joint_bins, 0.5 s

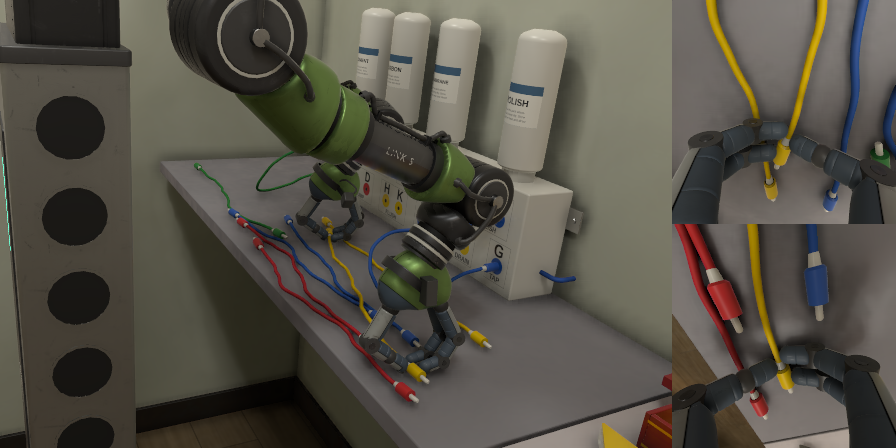R joints 0 -16 83 0 -105 12, 249 -238 1, 2 -13 -99, 99 -15 4, 6, tips 0 -14 128, 12 5 131, -12 13 130. L joints -12 -1 70 -7 -106 0, 353 193 1, 7 11 -99, -97 25 -4, 6, tips 0 13 129, 12 -5 131, -12 -13 130. Torso joints 821. Base. Camera -191 -803 436, 46 82 -34, 89 -46 9

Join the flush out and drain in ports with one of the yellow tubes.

128 128 128 128 128 128 0 128 139 121 128 122 123 128 120 124 128 129 127 128 128 128 0 128 117 121 128 133 122 128 136 124 128 128 128 128
